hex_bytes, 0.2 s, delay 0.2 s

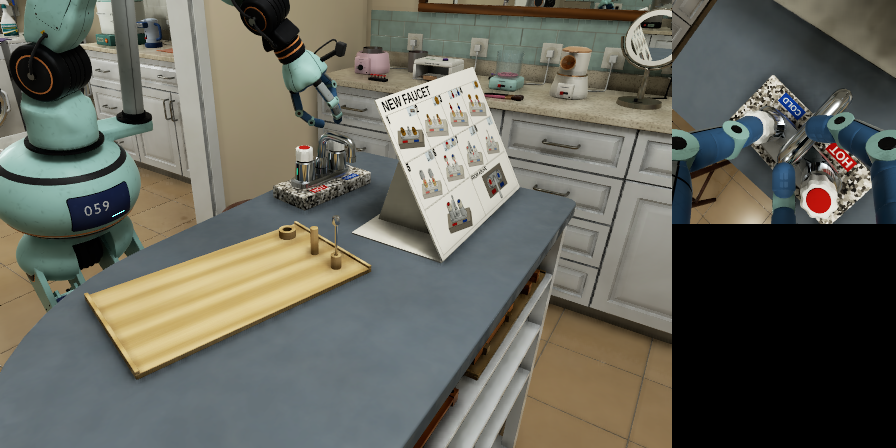R -12 274 1072, 49 85 18, -40 40 -82, 36, tips 0 -26 146, 23 13 146, -23 13 147. Camera 1292, 0 45 89, 100 0 0

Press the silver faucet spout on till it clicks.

7C880285D6A774883FBE9800800800800800800800800800
